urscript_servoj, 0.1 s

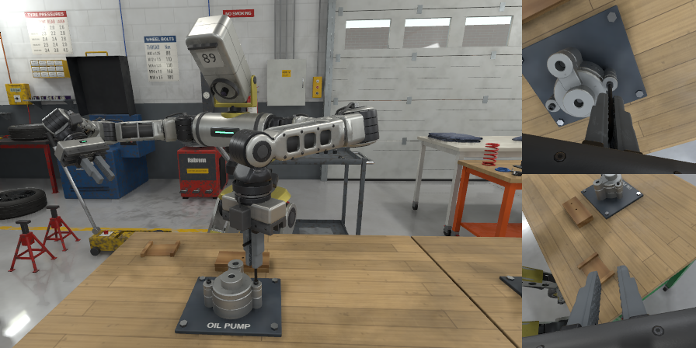R joints 86 54 -74 94 -53 70 -53, 470 -131 212, 0 77 -64, 100 0 0, 21. L joints 105 53 -107 85 -80 86 -161, 497 325 113, 0 0 -100, 19 98 0, 5. Torso joints 340. Base. Camera 911 562 404, -85 -45 -26, -47 88 -1
servoj([1.4952, 0.9510, -1.2955, 1.6449, -0.9213, 1.2250, -0.9297]) # right
rq_move(207) # right
servoj([1.8383, 0.9320, -1.8742, 1.4783, -1.4049, 1.4994, -2.8135]) # left
rq_move(244) # left
set_torso([0.340])
set_base([0.000, 0.000, 0.0000])

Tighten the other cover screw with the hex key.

servoj([1.8338, 0.9341, -1.8668, 1.4812, -1.4076, 1.5031, -2.8982]) # left
rq_move(255) # left
set_base([0.000, 0.000, 0.0001])
